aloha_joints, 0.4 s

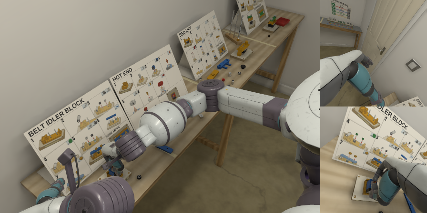R joints 98 29 -79 105 37 -101 98, 756 -36 64, 0 2 -100, 87 -50 -1, 0, tips 23 43 133, 28 71 135, 9 56 79. L joints 77 50 -11 129 41 -110 116, 698 343 424, 66 -44 -61, -42 -89 19, 119, tips 21 14 152, 30 -130 154, 6 -130 154. Torso joints 423. Base. Camera 294 543 1017, 31 -69 -65, -91 -41 0
[1.349, 0.878, -0.192, 2.246, 0.715, -1.924, 2.026, 1.00, 0.021, 0.014, 0.152, 0.030, -0.130, 0.154, 0.006, -0.130, 0.154, 1.707, 0.509, -1.377, 1.830, 0.640, -1.763, 1.712, 0.00, 0.023, 0.043, 0.133, 0.028, 0.071, 0.135, 0.009, 0.056, 0.079, 0.423, 0.000, 0.000, 0.000]

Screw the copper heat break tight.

[1.350, 0.878, -0.190, 2.246, 0.717, -1.924, 2.026, 1.00, 0.021, 0.013, 0.152, 0.030, -0.130, 0.154, 0.006, -0.130, 0.154, 1.707, 0.443, -1.369, 1.773, 0.642, -1.923, 1.874, 0.02, 0.023, 0.041, 0.133, 0.027, 0.074, 0.136, 0.009, 0.055, 0.079, 0.423, 0.000, 0.000, 0.000]
